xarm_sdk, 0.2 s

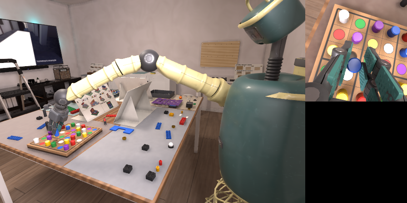R 1089 -85 109, 51 -10 -85, -19 -98 0, 23. Base. Camera 393 632 520, 15 -94 -30, -99 -15 -3
arm.set_servo_cartesian([1088.9, -85.2, 109.2, -179.8, -31.3, -11.0])
arm.set_gripper_position(178)
base.move(0.0, 0.0, 0.0)

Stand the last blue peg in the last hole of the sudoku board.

arm.set_servo_cartesian([1101.6, -87.2, 95.9, -179.8, -31.3, -11.0])
arm.set_gripper_position(120)
base.move(0.1, 0.0, 0.0)
